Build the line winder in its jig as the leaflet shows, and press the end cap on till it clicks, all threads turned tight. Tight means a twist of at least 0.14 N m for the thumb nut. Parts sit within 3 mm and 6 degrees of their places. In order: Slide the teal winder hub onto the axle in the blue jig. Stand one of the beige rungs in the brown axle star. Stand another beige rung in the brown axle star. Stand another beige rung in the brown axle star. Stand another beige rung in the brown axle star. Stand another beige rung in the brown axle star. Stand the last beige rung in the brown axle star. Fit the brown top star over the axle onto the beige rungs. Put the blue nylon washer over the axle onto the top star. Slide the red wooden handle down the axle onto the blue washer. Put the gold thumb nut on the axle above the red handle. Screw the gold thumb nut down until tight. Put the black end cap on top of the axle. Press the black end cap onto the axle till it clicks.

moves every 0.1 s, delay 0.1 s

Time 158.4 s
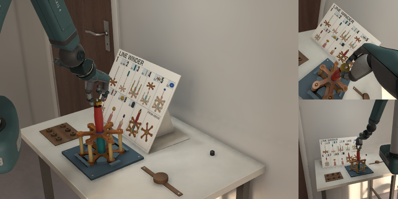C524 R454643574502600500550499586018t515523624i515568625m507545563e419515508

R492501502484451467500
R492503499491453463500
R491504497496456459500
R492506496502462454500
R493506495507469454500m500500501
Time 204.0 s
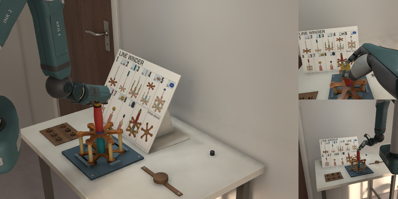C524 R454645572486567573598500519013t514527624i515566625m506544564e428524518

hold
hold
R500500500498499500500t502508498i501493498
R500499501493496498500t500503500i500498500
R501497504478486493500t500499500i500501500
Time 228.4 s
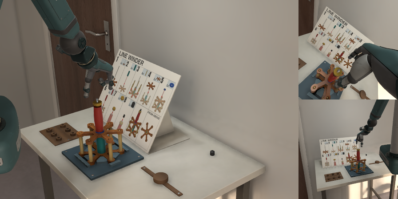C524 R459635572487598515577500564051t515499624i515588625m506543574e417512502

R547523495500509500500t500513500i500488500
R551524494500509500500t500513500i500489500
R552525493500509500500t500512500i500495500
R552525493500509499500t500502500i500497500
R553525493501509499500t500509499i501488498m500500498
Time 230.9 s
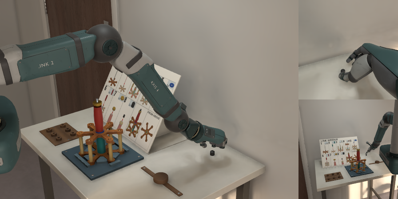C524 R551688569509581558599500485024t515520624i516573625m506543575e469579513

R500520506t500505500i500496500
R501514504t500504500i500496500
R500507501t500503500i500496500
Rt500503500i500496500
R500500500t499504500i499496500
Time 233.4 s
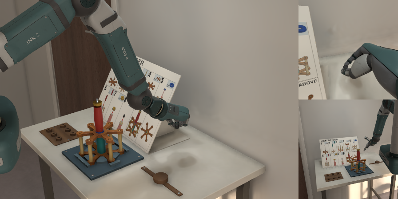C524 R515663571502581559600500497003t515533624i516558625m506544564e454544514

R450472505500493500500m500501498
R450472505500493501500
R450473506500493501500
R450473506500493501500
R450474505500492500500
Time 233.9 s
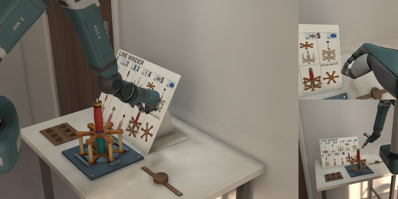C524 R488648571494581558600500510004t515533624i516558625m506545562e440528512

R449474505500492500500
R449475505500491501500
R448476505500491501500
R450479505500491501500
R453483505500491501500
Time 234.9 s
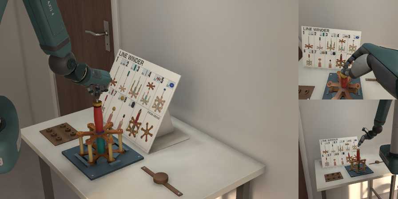C524 R454635573482581556595500530004t515533624i516558625m506545562e418513504

hold
hold
hold
R500505500
R500510501
R501512501
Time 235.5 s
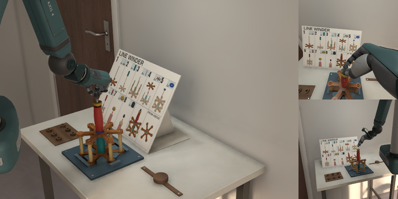C524 R454638573482581556595500531004t515533624i516558625m506545562e419514506

R501511501
R500507499
hold
hold
hold
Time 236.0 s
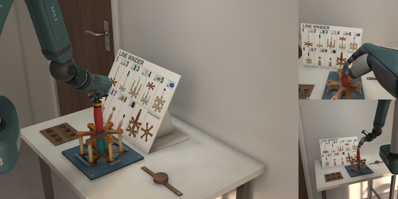C524 R454640573482581556595500531004t515533624i516558625m506545562e421516508

Rt501505499i501495499
Rt499500500i500499500
Rt500498500i500502500
Rt500496500i500504500
Rt500494500i499508500m500500502
Ri499507500m500497504
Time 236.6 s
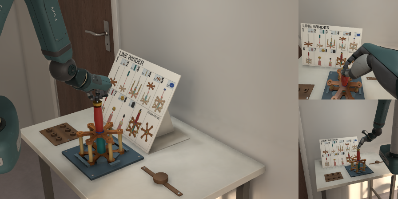C524 R454640573482581556595500531009t515529624i516561626m506545562e421516508

Rt500499500i500504500m500500506
Rm500500504
R500497500m500500507
R500493500499499499500m500500506
R500491501497497498500
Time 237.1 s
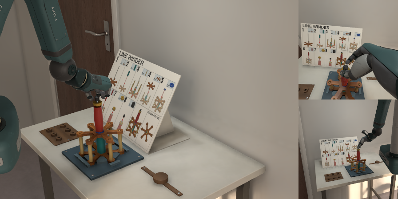C524 R454639573482581555595500531013t515527624i516567626m507543572e420515507

R500492502493493496500
R500495502490490495500m500500501
R500496502489489494500
R500497502489488494500
R500497502489488494500
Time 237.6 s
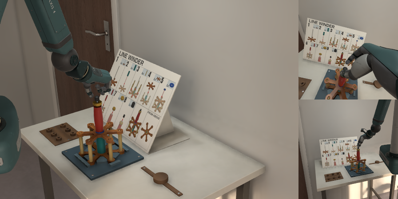C524 R454637573482590541590498544013t515527624i516567626m507544574e417513504

R500497503489488494500
R500497503489487495500
R500497502490488495500
R500498502491489496500
R500498501494493497500
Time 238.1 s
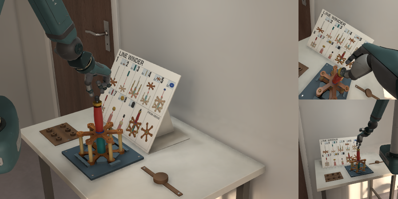C524 R454636574485597518577499564013t515527624i516567626m507544574e416512502

hold
hold
R500500500500500500500
hold
Rt500505500i500494500
hold
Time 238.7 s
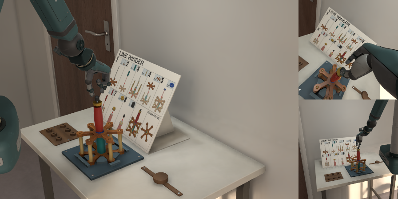C524 R454635574486598515575500567011t515528625i516566626m507544574e416512502

Rt500505500i500493500
Rt499505500i500493500
Rt500505500i501493500
Rt500505500i501493500
Rt500505500i501493499
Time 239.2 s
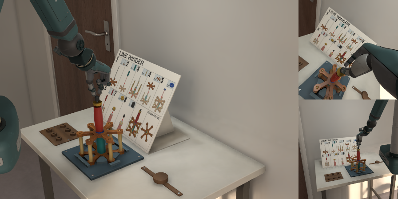C524 R454635574486598516575500567000t515537625i516554626m507544574e416512502

Rt500505500
R500502500t500505500i500497499
R500506500t500505498i501495498
R500509500t500508497i501492497m500500497
R500510500t500504498i501495498
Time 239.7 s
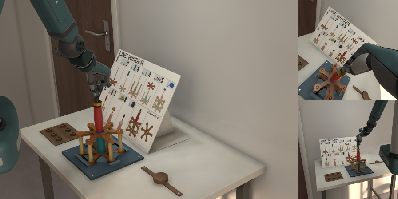C524 R454637574486598516575500567000t515540624i517551625m507544573e416512503

R500513500t500507498i501492498m500500497
R500515501m500500498
R500517501m500500499
hold
R501514501
R501510501
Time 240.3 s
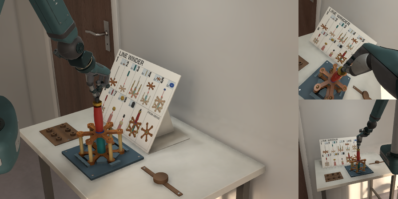C524 R454637573486598516575500566000t515541624i517551625m507544570e417512504

R501505501
R500500501
R500495500
R500490500
R500489500t501508497i501492497
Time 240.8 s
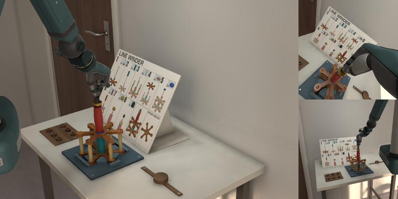C524 R454635574486598515575500567000t515540624i517551625m507544570e415511502

Rt501509497i502491497
R500499500t501510496i502490496
Rt501511496i502488495m500500499
Rt502512496i502488495
R502496498500501500500t501508497i501492497
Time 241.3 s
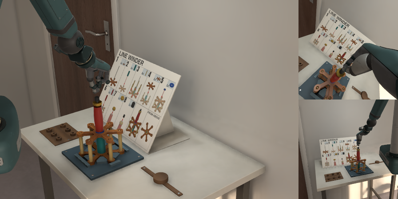C524 R454634574486598516575500567000t515540624i517550625m507544570e415511501

R505490496501503501500t500492500i499509501m500500502
R512486492503507502500t500474501i498526502m500500504
R520487487506513503500t500471501i498536501m500500505
R526490483507516503500t500476500i499526500m500500502
R528492481508517503500i500512498m500500501
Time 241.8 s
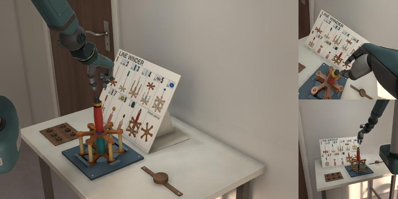C524 R461628570485596525584499554034t515514625i515582627m507544574e414509496

R528492480508517503500
R528491481508518503500t500499500
R529491480508517504500
R529491480509517503500
R526492481508515502500
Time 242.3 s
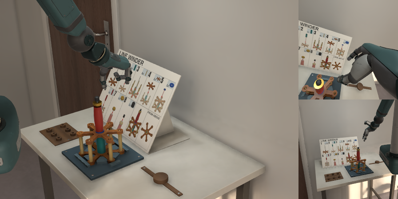C524 R474624562489591540596499529040t515509625i516584625m507544574e416508491

R522494484507512502500
R515496489504508501500
R508498494502504501500
hold
hold
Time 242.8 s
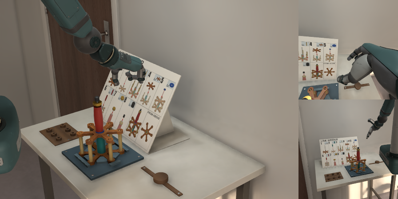C524 R482621558493587549599500513040t515509625i516585625m507544574e417508489

hold
hold
R500500500
hold
hold
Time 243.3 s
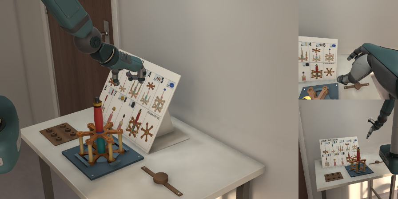C524 R482621558493587549599500513040t515509625i516585625m507544574e417508489

hold
hold
hold
hold
hold
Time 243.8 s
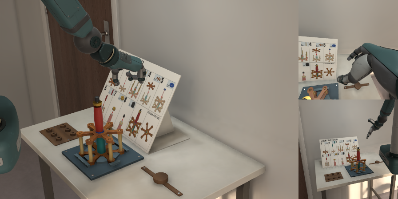C524 R482621558493587549599500513040t515509625i516585625m507544574e417508489

done
